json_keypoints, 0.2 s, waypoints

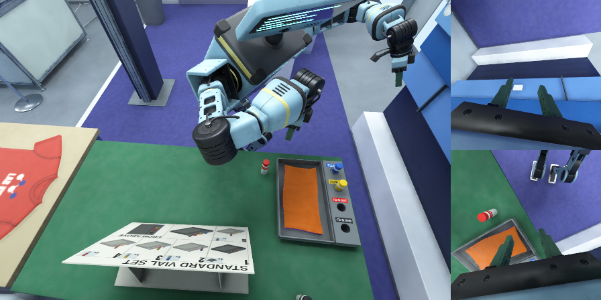R 378 -171 161, 0 -1 -100, -35 94 0, 52. L 563 393 148, 46 12 -88, -26 97 -1, 52. Base. Camera 553 -662 760, -41 38 -83, 72 69 -4
{"right": {"points": [378.5, -170.3, 280.8, 390.9, -204.5, 161.0, 365.6, -137.4, 160.7]}, "left": {"points": [507.7, 378.8, 253.5, 553.9, 427.7, 147.9, 572.5, 358.6, 148.3]}, "base": [0.0, 0.0, 0.000]}

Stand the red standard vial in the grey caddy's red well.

{"right": {"points": [375.0, -214.1, 264.8, 389.8, -247.4, 145.0, 359.9, -182.3, 144.7]}, "left": {"points": [507.5, 378.4, 253.8, 553.7, 427.4, 148.3, 572.3, 358.2, 148.6]}, "base": [-0.1, 0.0, 0.000]}
